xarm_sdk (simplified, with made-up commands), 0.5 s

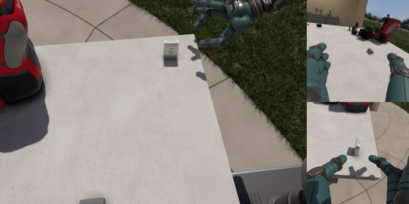R 488 -703 146, 86 -1 -51, 5 -99 10, 76, tips 0 -53 232, 37 164 207, 0 50 235, -37 164 207. L 627 430 320, 88 -44 -17, -41 -89 20, 202, tips 0 120 232, 37 -117 234, 0 -117 234, -37 -117 234. Camera 826 206 1065, -7 -52 -85, -99 12 1
right.set_servo_cartesian([487.7, -703.2, 146.5, 168.5, -58.5, 12.7])
right.set_gripper_position(319)
right.move_thumb(0.0, -53.4, 232.1)
right.move_index(36.8, 163.9, 206.9)
right.move_middle(0.0, 50.4, 234.9)
right.move_ring(-36.8, 163.7, 206.5)
left.set_servo_cartesian([627.4, 429.6, 320.0, 130.0, -75.0, 24.2])
left.set_gripper_position(850)
left.move_thumb(0.0, 119.6, 231.8)
left.move_index(36.8, -116.9, 234.5)
left.move_middle(0.0, -116.9, 234.5)
left.move_ring(-36.8, -116.9, 234.5)

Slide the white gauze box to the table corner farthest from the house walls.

finish()
